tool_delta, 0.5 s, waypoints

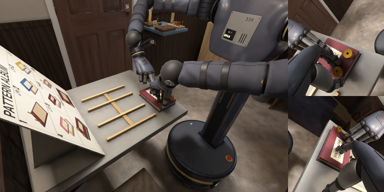R 31 414 625, 1 100 -5, 54 -5 -84, 96, tips 15 -12 123, 24 106 124, 6 106 125, -10 41 66, -21 39 60. L 93 409 490, 1 100 -1, 15 -1 -99, 32, tips 15 -23 125, 24 -70 125, 6 -70 125, -10 -41 61, -22 -40 56. Base. Camera 451, 2 61 79, 100 -4 0

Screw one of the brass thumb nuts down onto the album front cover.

R502496513505503500500t500501501i500499500m499497503r500500500l500500499 L499501500501500428501t500500500i500500500m500500500r500500504l500500502 B500500500
